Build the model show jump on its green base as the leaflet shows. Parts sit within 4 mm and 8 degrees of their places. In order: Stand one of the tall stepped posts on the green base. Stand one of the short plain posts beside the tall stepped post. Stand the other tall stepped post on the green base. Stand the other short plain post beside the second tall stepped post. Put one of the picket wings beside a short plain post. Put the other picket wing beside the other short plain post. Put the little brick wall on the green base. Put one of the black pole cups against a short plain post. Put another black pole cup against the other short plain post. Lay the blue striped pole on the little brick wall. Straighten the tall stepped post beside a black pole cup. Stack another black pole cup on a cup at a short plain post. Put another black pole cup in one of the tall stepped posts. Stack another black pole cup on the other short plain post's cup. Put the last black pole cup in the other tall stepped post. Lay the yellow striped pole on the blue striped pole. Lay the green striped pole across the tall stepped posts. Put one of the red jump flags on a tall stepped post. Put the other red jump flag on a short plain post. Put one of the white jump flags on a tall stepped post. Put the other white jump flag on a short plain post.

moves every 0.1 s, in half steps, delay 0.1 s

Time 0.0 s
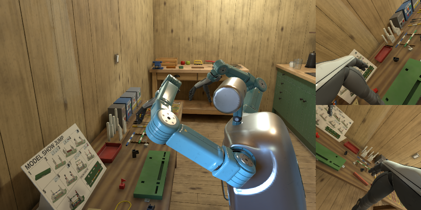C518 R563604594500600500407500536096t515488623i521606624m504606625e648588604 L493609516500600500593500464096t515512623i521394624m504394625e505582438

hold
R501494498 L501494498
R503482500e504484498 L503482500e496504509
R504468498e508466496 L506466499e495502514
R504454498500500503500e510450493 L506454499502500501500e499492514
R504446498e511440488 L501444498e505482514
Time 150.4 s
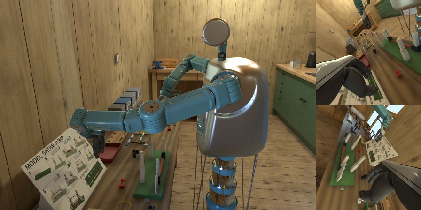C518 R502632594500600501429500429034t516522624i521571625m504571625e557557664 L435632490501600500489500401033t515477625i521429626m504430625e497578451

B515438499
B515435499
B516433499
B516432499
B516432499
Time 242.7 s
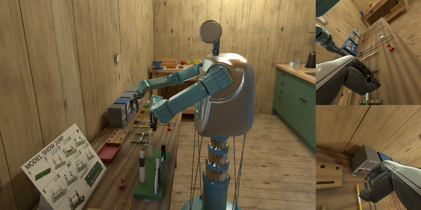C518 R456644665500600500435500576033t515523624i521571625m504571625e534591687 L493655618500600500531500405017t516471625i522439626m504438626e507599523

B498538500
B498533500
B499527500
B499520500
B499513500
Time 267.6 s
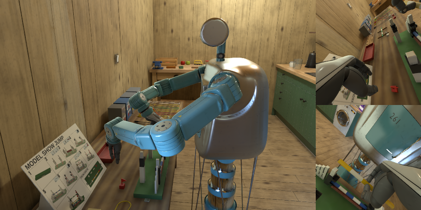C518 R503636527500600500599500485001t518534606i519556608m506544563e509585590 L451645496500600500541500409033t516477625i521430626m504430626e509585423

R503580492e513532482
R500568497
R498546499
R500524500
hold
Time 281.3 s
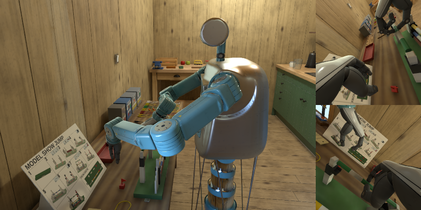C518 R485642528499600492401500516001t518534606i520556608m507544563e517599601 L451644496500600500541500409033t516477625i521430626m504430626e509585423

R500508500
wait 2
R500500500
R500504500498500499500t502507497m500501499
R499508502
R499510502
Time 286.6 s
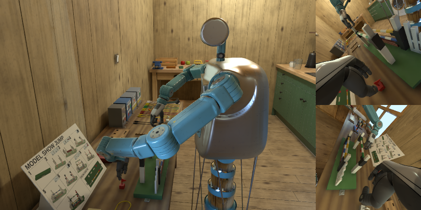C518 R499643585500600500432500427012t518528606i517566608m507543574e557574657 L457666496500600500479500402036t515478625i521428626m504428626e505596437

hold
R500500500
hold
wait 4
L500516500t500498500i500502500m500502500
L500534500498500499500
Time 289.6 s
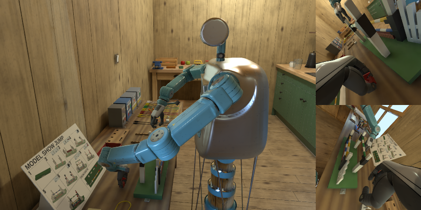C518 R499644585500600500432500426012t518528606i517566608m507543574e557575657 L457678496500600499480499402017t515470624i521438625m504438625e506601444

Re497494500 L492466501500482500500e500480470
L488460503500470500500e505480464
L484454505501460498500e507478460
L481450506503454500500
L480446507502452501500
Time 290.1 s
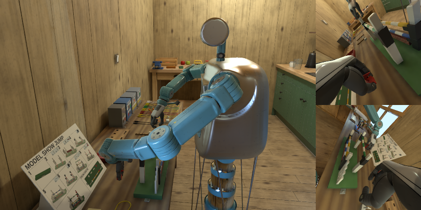C518 R499645585500600500432500426012t518528606i517566608m507543574e557574657 L454667497501600500504500400017t515470624i520438625m504438625e506596436

L480444507500452500500
L480446507501454498500
L478448506500454500500
L480448507500454500500
L481450506500456500500
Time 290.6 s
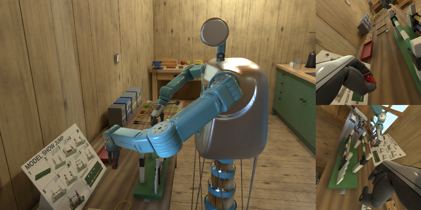C518 R499644585500600500432500426012t518528606i517566608m507543574e557574657 L448653498500600500545500411017t515470624i520438625m504438625e507589428

L485460504500464500500
L490474503501474498500t501485496m501505498
L493486502
L497496500500496500500
hold
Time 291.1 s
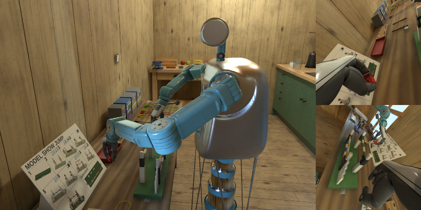C518 R499644585500600500432500426012t518528606i517566608m507543574e557574657 L445645499500600500564500423017t515470624i520438625m505438625e506585426

hold
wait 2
B499497500
B497488500
B494476500
B491464500
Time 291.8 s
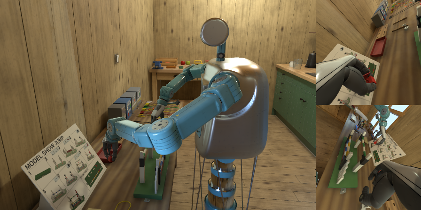C518 R499644586500600501432501426012t518528606i517566608m507543574e558574659 L446646501500600500564500424017t515470624i520438625m505438625e507585428

B488454500
B487446499
B485441499
B485439500
B485440500
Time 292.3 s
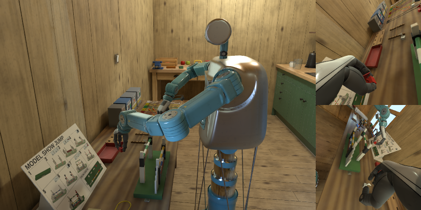C518 R509644611500600500432500427012t518528606i517566608m507543574e567574684 L456645526500600500564500423017t515470624i520438625m505438625e517585453

B486444500
B487450500
B489458500
B492468499
B495480499
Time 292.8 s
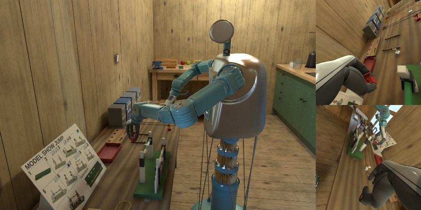C518 R521645640500600500432500427012t518528606i517566608m507543574e579574712 L467645554500600500564500423017t515470624i520438625m505438625e528585481

hold
R498500496
hold
L500500500
hold
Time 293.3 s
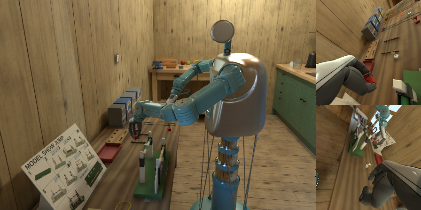C518 R522644644500600500432500427012t518528606i517566608m507543574e581574717 L469645559500600500564500423017t515470624i520438625m505438625e529585486

hold
hold
L503486500500496500500
L507472500500490500500
L516458499497476500500
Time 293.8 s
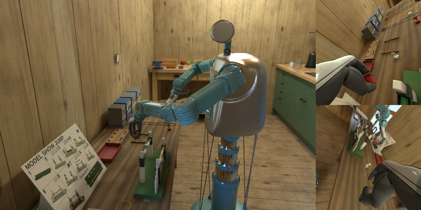C518 R522645644500600500432500427012t518528606i517566608m507543574e581574717 L469644559500600500565500424017t515470624i520438625m505438625e529585486

L527452497497464500500
L538448496497454500500
L545450496497448500500
L550454497497446500500
L552462497497448500500
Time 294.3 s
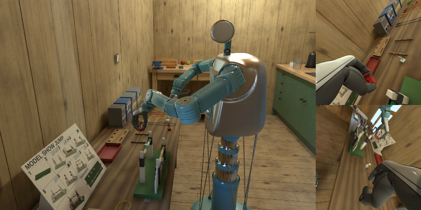C518 R523645644500600500432500427012t518528606i517566608m507543574e581574717 L477632558500600498586499450017t515470624i520438625m505438625e531582482

L548488496497452500500
L540514497498456499500
L526528499498470499500
L510528500498486499500e497510510
L503520500
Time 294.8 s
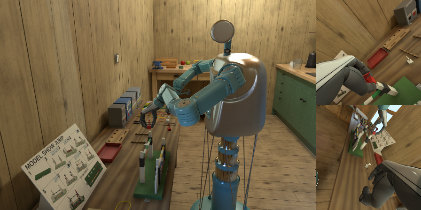C518 R523645645500600500432500427012t518528606i517566608m507543574e581574717 L488630557501600496599499487017t515470624i520438625m505438625e531586485

hold
hold
hold
L502502501
L503506500500498500500
L504508501502498501500
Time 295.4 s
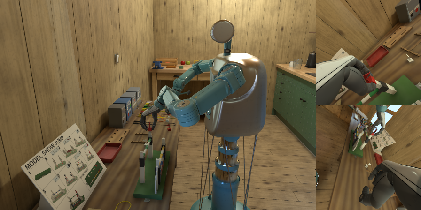C518 R523645645500600500432500427012t518528606i517566608m507543574e581574717 L488633557501600496599498489017t515470624i520438625m505438625e531586485

L502506501
L500508500
L500510500
L500512500
L500512500
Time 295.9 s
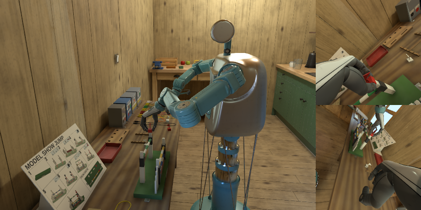C518 R523645644500600500432500427012t518528606i517566608m507543574e581574717 L489635557501600497599499490017t515470624i520438625m505438625e531588485

L500512500
L500512500
L500510500
hold
hold
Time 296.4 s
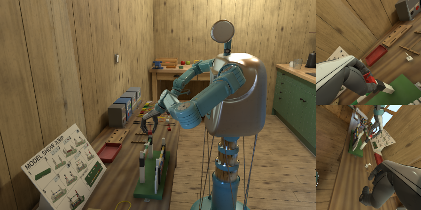C518 R523645645500600500432500427012t518528606i517566608m507543574e581574717 L489638557501600497599499490017t515470624i520439625m505438625e532589485

hold
Rt500496506i499505508m499501507
Rt500484515i500519516m498509527
Rt500471517i502532516m498535546
Rt500468511i503532507m498558542
Rt499476503i504519500m499553523
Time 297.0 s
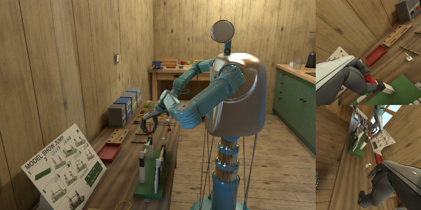C518 R523645645500600500432500427041t518513621i517586624m505551602e581574717 L489638557501600497599499490017t515470624i520439625m505438625e532589485

Rt498488499i503507498m500529504
Rt498495498m500512499
Ri501501500
hold
hold
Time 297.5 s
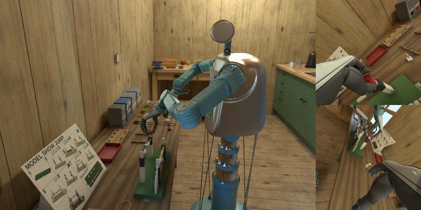C518 R523645645500600500432500427096t516489623i521606624m504605625e581574717 L489638557501600497599499490017t515470624i520439625m505438625e532589485

hold
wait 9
Li501509497m499505497
hold
Rt499508502i500498501m500497501 Lt501487496i500507498m500504498
R500506507500490497500t499514502i500493501m500491500 Lt500495499i499503499m501502500
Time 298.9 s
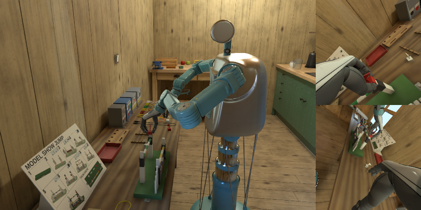C518 R523645645500600500432500427096t516488623i521606624m504606625e581574717 L489638557501600497599499490017t515470624i522439625m504438625e532589485

R498514516496480495500t500517501i500489501m500488500 Lt500501500i499500500m501500501
R496522529494468491500t500513500i500487500m500488500 Lt500501500i499499500m500499500
R494528535493460490500t500511500i500489500m500488500 Lt500502500i499498500m500498500
R493528537492456487500t500512500i500489500m500488500 Lt500502500i500497500m500497500
R494528535492454487500t500514500i500488500m500488500 L500498500t500505500i500494500m500494500
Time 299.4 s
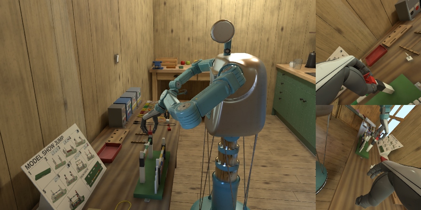C518 R522649650506600498449501414068t515507624i521590625m504591625e579573716 L489638557501600497599499490021t515472624i521437625m504436625e532589485

R494528535494452485500t500507500i500489500m500488500 L500484500i500494500m500494500
R494530535495452486500i500489500m500489500 L500468500i500495500
R495532534496452485500t500502500i500495500m500495500 L498444499500506500500
R495534534499452484500i500495500m500497500 L497424500501514498500
R493534532501454486500t500499500i500499500 L479416512503520500500
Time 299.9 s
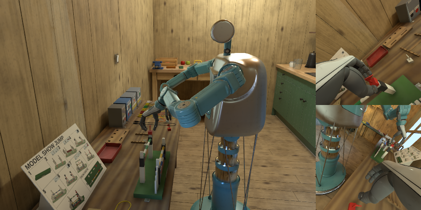C518 R521657659521598498489500401041t515518624i521574626m504574625e569580710 L489632557501600497599499488033t515477624i521430625m504430625e531586484

R495534531502456487500t500503499i500496499m500498499 L457424525503524500500e474454511
R497532525502468491500t500501500i500499500m500499500 L432452542503526500500e467470535
R497530518502484494500t500503500i500498500 L413484550502526501500e466488549
R499520512502494497500t500507499i500496499m500498500 L411508553502526501500
Rt500501500i500501500m501500500 L414518548503524500500
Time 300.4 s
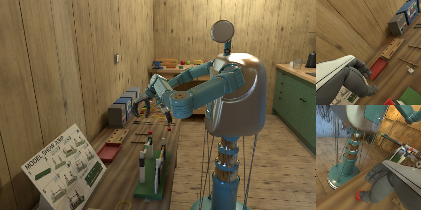C518 R520665666530595506521499402036t515521624i521571625m504572625e557586699 L476617565501600499595499468033t515477624i521429625m504429625e524578490

R500502500 L431518539503518500500
L453512527502512501500
Rm500501500 L478506513500506503500
L492504504
Rt500499500
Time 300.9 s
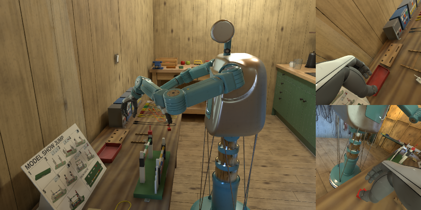C518 R520666667531595507522500402035t515522624i521572625m505572625e556587698 L460620574501600499589499454033t515477624i521429625m504429625e519579501

hold
R499502502t500501500i500498500m500498500
R499514502t500503500m500499500
R498530499t500501500i500499500
R498546499t500503500i500498500m500499500
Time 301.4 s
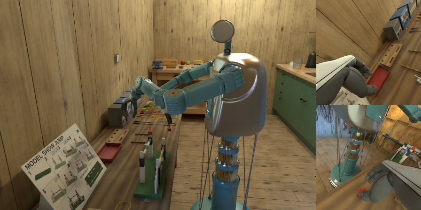C518 R520667667530595507522500402033t515523624i521571625m505571625e556587698 L460620574500600500589500454033t515477624i521429625m504429625e519579501

R498556499t500507499i500495499m500497500
R500552500t500501500i500499500m499500500
R500540500t500498500i500501500m499500500
R500522500
R500508500
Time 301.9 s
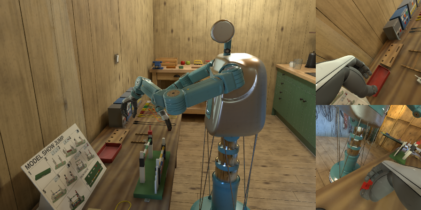C518 R520680667531595507522500402028t515526624i521568625m504570625e554595690 L460620574500600500589500454033t515477624i521429625m504429625e519579501

hold
hold
Rt500501500i500499500m501498500
Rt500504500i500496500m501495500
hold
Rt500504500i500496500m500495500
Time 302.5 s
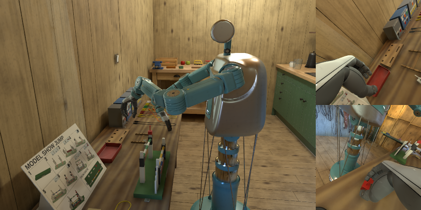C518 R520681667530595507522500402027t515526624i521567625m504567625e554596690 L460620574500600500589500454033t515477624i521429625m504429625e519579501

Rt500503500i500496500m500495500
Rt500503500i500496500m500495500
Rt500503500i500496500m500495500
Rt499500500i499500500m499500500
Rt500506499i500497499m500499499
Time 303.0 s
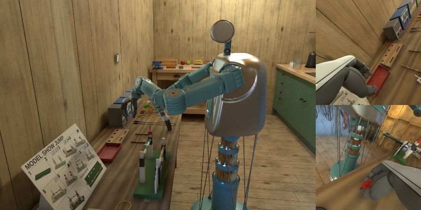C518 R520680667530595507522500402019t515528624i521563625m504562626e554596690 L460620574500600500589500454033t515477624i521429625m504429625e519579501

Rt501512497i500494498m500497498
Rt502516495i500491497m500495498
R500492500m500495498e498488509
R500480500t501515496i499490497m500494498e502480517
R499466502t501514496e508476523
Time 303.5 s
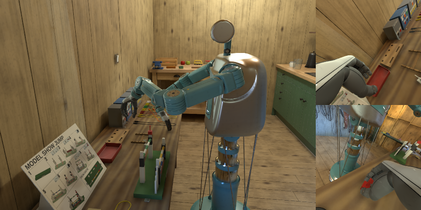C518 R520679667530595507522500402017t515530624i521563625m504562625e553595690 L460620574500600500589500454033t515477624i521429625m504429625e519579501

R500458500e511474526
R500462500e508476523
R500474500
R500486500
hold
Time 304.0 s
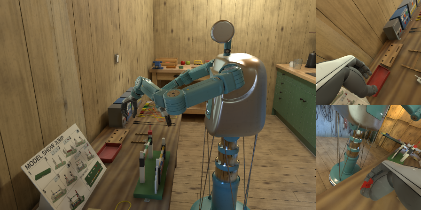C518 R520671667530595507522500402017t515530624i520562625m504562625e555589696 L460620574500600500589500454033t515477624i521429625m504429625e519579501

hold
hold
R500482497499504502500
R499462494499508502500
R497448480500520500500
R495442464500530500500
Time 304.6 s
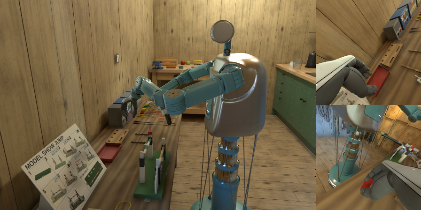C518 R520667666530595506519500402017t515530624i520562625m504562625e557587699 L460620574500600500589500454033t515477624i521429625m504429625e519579501

R494448448498534499500
R494458438498534499500e514480518
R491470431498536499500e507482510
R491476428500536500500
R492482427500534500500
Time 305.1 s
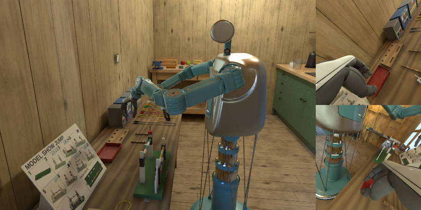C518 R518655652531595497490500401017t515530624i520562625m504562625e561581705 L460620574500600500589500454033t515477624i521429625m504429625e519579501

R492486424498534499500t500515496
R492488424498536499500
R490486426500536500500
R492486427500536500500e480486490
R493486425500536500500e472478487
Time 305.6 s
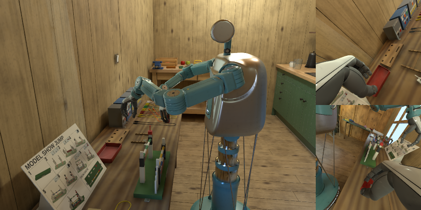C518 R516651632529595488459500409017t515530624i520562625m504562625e560579704 L460620574500600500589500454033t515477624i521429625m504429625e519579501

R492486424498536499500e467478481
R492486424498536499500
R493486425498534499500
R493486425500534500500
R492486424500536500500
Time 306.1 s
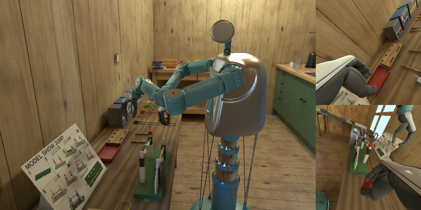C518 R514647612524595479433501426017t515530624i520562625m504562625e551575698 L460620574500600500589500454033t515477624i521429625m504429625e519579501

R492486424499538502500
R490488426499538502500
R490486426499536502500
R490486426498536499500
R492486424498536499500
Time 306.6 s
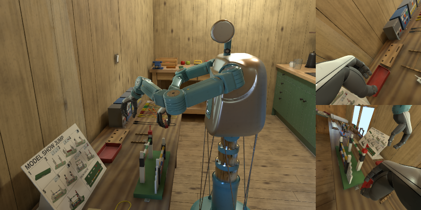C518 R511644592516595472413500451017t515530624i520562625m504562625e545586686 L460620574500600500589500454033t515477624i521429625m504429625e519579501

R492486424499536502500e474532418
R492486424499536502500e474526411
R492488424500536500500e479522404
R494490424500534500500e484520401
R494492424500534500500
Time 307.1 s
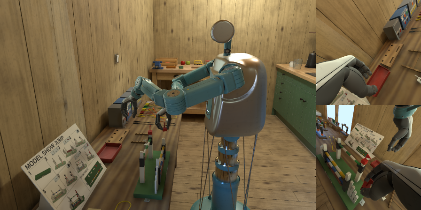C518 R509640571506595468402501482017t515530624i520562625m504562625e539594664 L460620574500600500589500454033t515477624i521429625m504429625e519579501

R495498426500532500500
R494504441500522500500
R495512459499512502500
R497510480
hold
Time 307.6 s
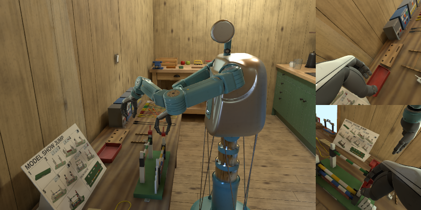C518 R507640554499594467400501506017t515530624i520562625m504562625e538598642 L460620574500600500589500454033t515477624i521429625m504429625e519579501

hold
R502500501502500501500
R503504500503500500500
R502508497503500500500
R501510498503502500500
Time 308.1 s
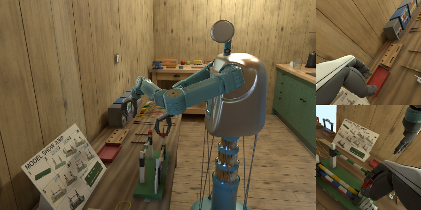C518 R507641554498595468400500506017t515530624i520562625m504562625e539598641 L460620574500600500589500454033t515477624i521429625m504429625e519579501

R500508500
R500508500
R500510500
R500510500
R500512500e499498502
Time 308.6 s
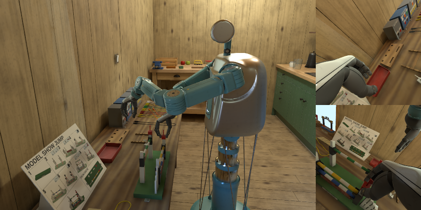C518 R507644554498595469400500507017t515530624i520562625m504562625e539599640 L460620574500600500589500454033t515477624i521429625m504429625e519579501

R500512500
R500512500
R500508500
R500504500
hold
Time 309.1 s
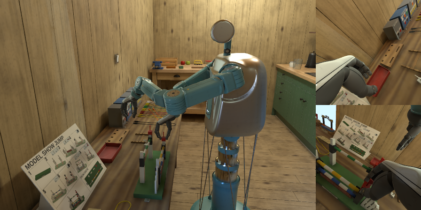C518 R507646553498595469400500507017t515530624i520562625m504562625e540600640 L460620574500600500589500454033t515477624i521429625m504429625e519579501

hold
Rt500508498i500495499m500497499 Lt500505500i500495500m500494500
Rt499500500i500499500m500499500 Lt500511500i500489500m500489500
Rt500499500i500501500m500501500 Li500489500m500489500
Rt500499500i500502500m500502500
Rt500499500i500503500m500503500
Rt500498500i500503500m500503500
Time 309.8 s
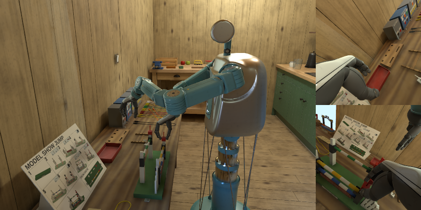C518 R507646553498595469400500507021t514528624i521564625m504563626e540600640 L460620574500600500589500454054t515487624i521418625m504418625e519579501

Rt500494500i500506500m500507500
Rt501495500
Rt501497500
hold
hold
